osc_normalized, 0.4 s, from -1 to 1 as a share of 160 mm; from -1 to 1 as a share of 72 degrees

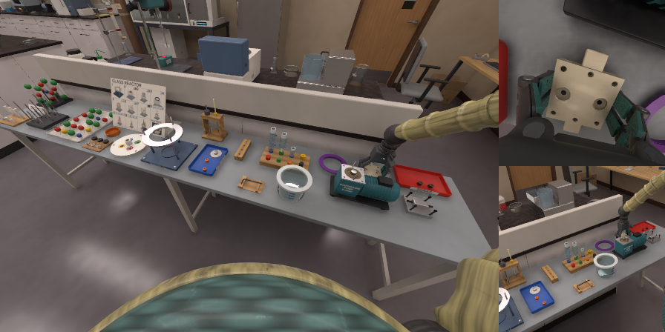R 748 -616 15, 0 -1 -100, 33 94 -1, 90. Base. Head 0 46. Camera 131 -1 693, 70 0 -72, 0 -100 0

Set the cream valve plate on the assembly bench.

[0.001, 0.000, -0.013, 0.001, 0.002, 0.000, -0.84, 0.000, 0.000, 0.000, 0.000, 0.000]
